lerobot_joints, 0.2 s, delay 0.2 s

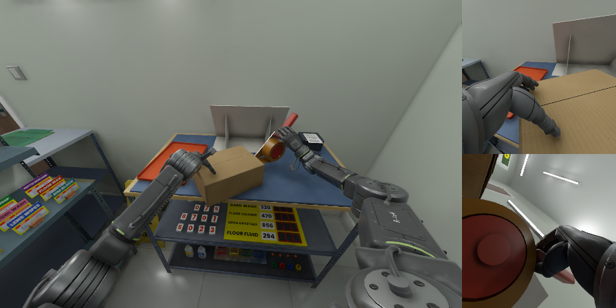R joints 52 67 -66 49 50 61 -6, 622 -563 1038, 99 -15 6, 5 63 77, 16, tips 8 21 104, 18 48 104, 3 51 105, -10 53 102, -23 54 92. L joints 64 -7 -57 73 20 -65 81, 616 -194 989, 17 -58 -80, -99 -10 -14, 81, tips 16 11 102, 18 -90 104, 4 -89 105, -11 -91 102, -24 -88 86. Torso joints 676. Base. Head -28 33. Camera 131 -45 1366, 74 -39 -55, -47 -88 0
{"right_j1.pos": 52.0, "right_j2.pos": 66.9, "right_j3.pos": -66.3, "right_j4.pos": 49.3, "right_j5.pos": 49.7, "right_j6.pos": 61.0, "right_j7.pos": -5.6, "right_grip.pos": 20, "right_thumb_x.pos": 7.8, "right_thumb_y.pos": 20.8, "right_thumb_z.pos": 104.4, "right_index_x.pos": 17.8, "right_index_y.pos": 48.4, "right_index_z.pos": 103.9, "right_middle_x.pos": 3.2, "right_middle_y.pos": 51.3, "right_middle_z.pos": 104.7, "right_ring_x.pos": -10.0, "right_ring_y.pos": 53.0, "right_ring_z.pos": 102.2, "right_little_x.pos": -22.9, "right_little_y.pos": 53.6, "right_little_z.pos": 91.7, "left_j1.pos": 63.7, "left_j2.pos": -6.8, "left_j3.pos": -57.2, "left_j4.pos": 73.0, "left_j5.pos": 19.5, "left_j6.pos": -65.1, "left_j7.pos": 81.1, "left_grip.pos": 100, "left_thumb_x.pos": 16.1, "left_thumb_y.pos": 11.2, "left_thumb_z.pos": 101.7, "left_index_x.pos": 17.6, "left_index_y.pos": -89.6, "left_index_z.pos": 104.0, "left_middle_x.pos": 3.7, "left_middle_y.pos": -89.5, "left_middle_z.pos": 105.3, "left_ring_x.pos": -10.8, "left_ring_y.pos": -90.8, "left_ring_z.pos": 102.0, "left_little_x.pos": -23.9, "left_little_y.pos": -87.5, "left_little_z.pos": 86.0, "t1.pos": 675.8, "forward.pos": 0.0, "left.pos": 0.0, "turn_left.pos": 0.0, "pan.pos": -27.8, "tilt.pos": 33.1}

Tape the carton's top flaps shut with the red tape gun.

{"right_j1.pos": 49.9, "right_j2.pos": 69.1, "right_j3.pos": -65.2, "right_j4.pos": 57.9, "right_j5.pos": 62.6, "right_j6.pos": 57.2, "right_j7.pos": -5.9, "right_grip.pos": 1, "right_thumb_x.pos": 17.9, "right_thumb_y.pos": 60.8, "right_thumb_z.pos": 85.1, "right_index_x.pos": 16.5, "right_index_y.pos": 42.4, "right_index_z.pos": 101.7, "right_middle_x.pos": 3.2, "right_middle_y.pos": 47.2, "right_middle_z.pos": 103.7, "right_ring_x.pos": -9.5, "right_ring_y.pos": 48.6, "right_ring_z.pos": 100.1, "right_little_x.pos": -21.9, "right_little_y.pos": 47.6, "right_little_z.pos": 89.7, "left_j1.pos": 63.1, "left_j2.pos": -6.5, "left_j3.pos": -57.4, "left_j4.pos": 73.0, "left_j5.pos": 19.2, "left_j6.pos": -64.5, "left_j7.pos": 81.3, "left_grip.pos": 91, "left_thumb_x.pos": 10.2, "left_thumb_y.pos": 6.1, "left_thumb_z.pos": 102.8, "left_index_x.pos": 17.8, "left_index_y.pos": -89.5, "left_index_z.pos": 103.9, "left_middle_x.pos": 3.7, "left_middle_y.pos": -89.4, "left_middle_z.pos": 105.3, "left_ring_x.pos": -13.6, "left_ring_y.pos": -83.6, "left_ring_z.pos": 103.7, "left_little_x.pos": -24.0, "left_little_y.pos": -87.6, "left_little_z.pos": 86.0, "t1.pos": 676.5, "forward.pos": 0.0, "left.pos": 0.1, "turn_left.pos": 0.0, "pan.pos": -27.7, "tilt.pos": 33.2}
